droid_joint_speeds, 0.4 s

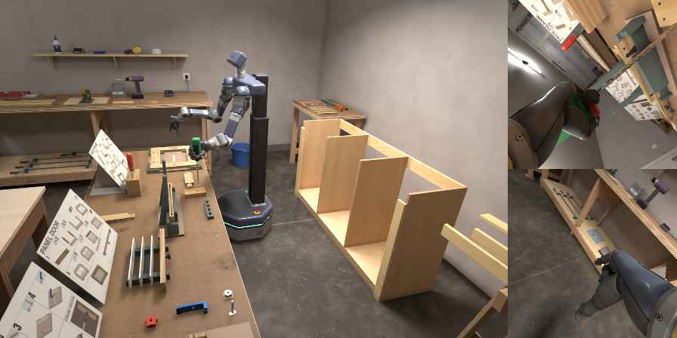R joints 54 36 -67 87 -4 -84 72, 540 -364 40, 10 -2 -100, 53 -84 7, 72, tips 15 -12 123, 15 105 124, 6 43 74, -10 40 66, -21 39 60. L joints 43 41 29 74 42 -43 -151, 470 756 260, 31 95 0, -95 30 11, 0, tips 17 -37 119, 22 -50 122, 5 -43 120, -12 -46 120, -29 -56 109. Torso joints 570. Base. Camera 602 2332 924, -26 -87 -42, -96 27 3

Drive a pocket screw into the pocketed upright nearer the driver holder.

[0.00, 0.00, 0.00, 0.00, 0.00, 0.00, 0.00, 0.25, 0.000, 0.000, 0.000, 0.000, 0.000, 0.000, 0.000, 0.000, 0.000, 0.000, 0.000, 0.000, 0.000, 0.000, 0.000, -0.01, -0.04, 0.08, -0.10, 0.18, 0.06, -0.24, 1.00, 0.000, 0.000, 0.000, 0.000, 0.000, 0.000, 0.000, 0.000, 0.000, 0.000, 0.000, 0.000, 0.000, 0.000, 0.000, -0.001, 0.000, 0.000, 0.000]
